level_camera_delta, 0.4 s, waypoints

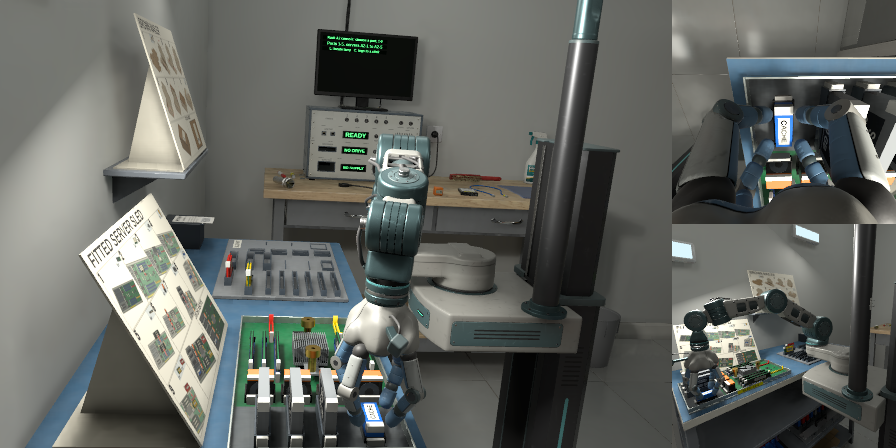R 82 440 787, -3 100 -1, -78 -2 63, 48, tips 0 -33 157, 34 0 157, 0 34 157, -33 0 157. Base. Camera 486, 1 22 97, 100 -7 0

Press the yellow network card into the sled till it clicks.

R500495500500500500502t500499500m500500500r499500500 B500500500
